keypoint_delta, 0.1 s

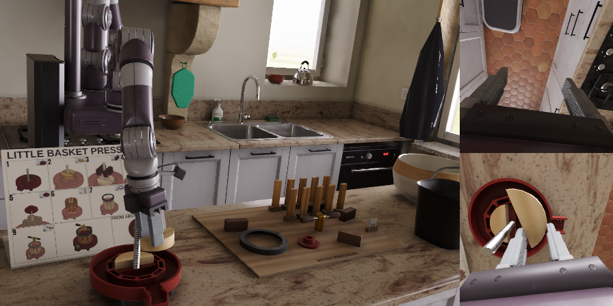R -133 469 970, 16 98 7, 69 -6 -72, 36. L -484 271 2034, 0 100 0, -49 0 87, 94. Base. Camera 623, 2 26 97, 100 -10 0

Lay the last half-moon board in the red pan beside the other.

R469523488525498477470504525 L500500500 B500500500
